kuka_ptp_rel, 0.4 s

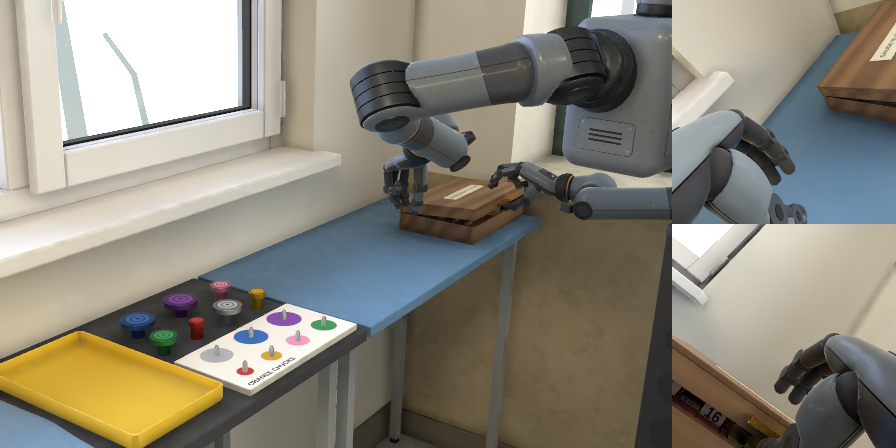R joints -36 14 -11 116 -4 10 12, 460 -259 87, 77 11 -63, 62 9 78, 44, tips 17 15 123, 26 76 125, 6 76 125, -13 40 67. L joints 56 69 -88 131 19 -51 84, 480 77 126, 1 -9 -100, -95 32 -4, 29, tips 17 -24 124, 26 -70 125, 6 -70 125, -13 -40 67. Torso joints 658. Base. Camera -543 1459 618, 63 -71 -30, -74 -67 3

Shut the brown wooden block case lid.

R: PTP_REL {A1 0.54, A2 -0.39, A3 -0.04, A4 -1.94, A5 0.20, A6 1.53, A7 -0.54}
R: GRIP(42.0)
R: SET_thumb({thumb_x -0.4, thumb_y 1.1, thumb_z 0.2})
L: GRIP(29.1)
